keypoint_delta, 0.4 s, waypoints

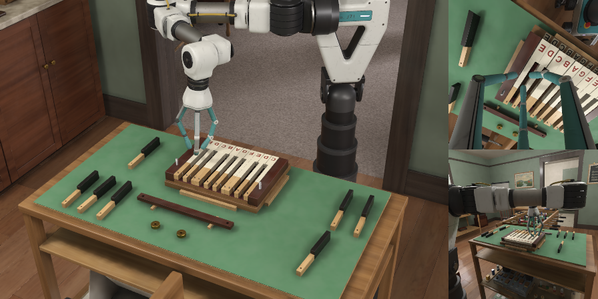R -109 984 1528, -7 100 0, 88 6 -47, 30, tips 0 -22 199, 18 11 199, -18 11 199. Base. Camera 1072, -1 54 84, 100 3 0

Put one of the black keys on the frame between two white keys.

R500498500504499497496499501t500500500i500500500m500500500 B500500500
